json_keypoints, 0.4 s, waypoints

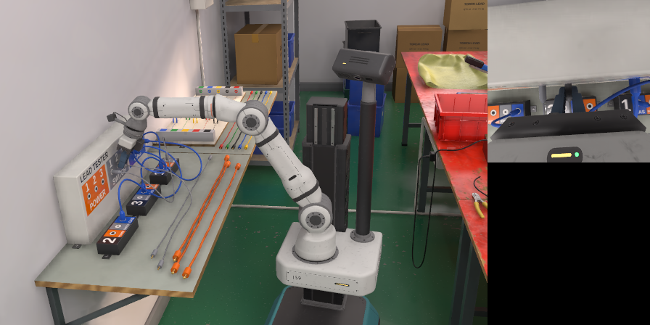R 189 -654 159, 6 -42 -91, -99 -14 0, 11. Base. Camera 1663 315 897, -86 -31 -41, -31 95 -5
{"arm": {"points": [181.5, -604.3, 267.5, 204.2, -652.2, 158.7, 173.0, -656.7, 158.7]}, "base": [0.0, 0.0, 0.000]}

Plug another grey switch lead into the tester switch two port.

{"arm": {"points": [181.0, -604.8, 267.8, 211.7, -651.1, 158.9, 165.3, -657.8, 158.7]}, "base": [-0.1, 0.0, 0.000]}
